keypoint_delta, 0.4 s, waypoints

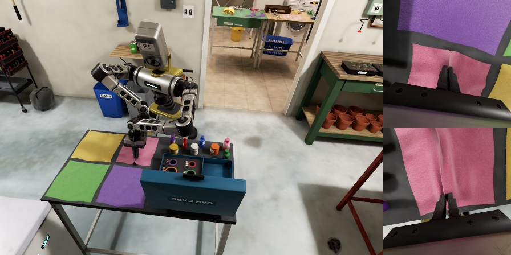R -261 1014 1073, -2 98 -21, -99 0 10, 8. L -284 1015 919, -2 98 -21, -99 0 10, 2. Base. Camera 1040, 2 65 76, 100 -4 0

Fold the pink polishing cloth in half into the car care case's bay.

R498461500494499501503499500 L503461500504500499495500500 B500500500
